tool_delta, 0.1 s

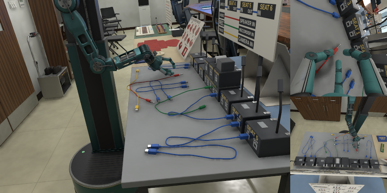R 117 460 1328, 81 55 21, 49 -42 -77, 30, tips 0 -23 153, 20 11 152, -21 12 153. Base. Camera 508, -4 43 90, 99 10 0

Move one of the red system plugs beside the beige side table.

R501502519499500500501t500499500i501500500m500500500 B500500500
